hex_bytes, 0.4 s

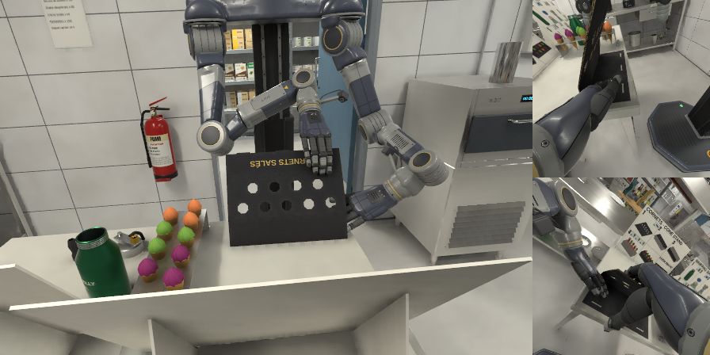R 133 282 717, 2 99 -13, 8 -13 -99, 93, tips 15 -7 125, 21 101 125, 4 101 126, -13 101 122, -28 99 105. L 217 437 688, -19 89 41, 95 6 31, 28, tips 55 -104 74, 26 -141 100, 5 -154 102, -20 -146 96, -39 -123 85. Base. Camera 434, -2 40 92, 100 4 0

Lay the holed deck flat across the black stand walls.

7FD7009AAACA8018060A0800800800800800800800800800800800800800800800800800800800800800B488008008008008008008008008008137FC8027FC7FD7F0800800800
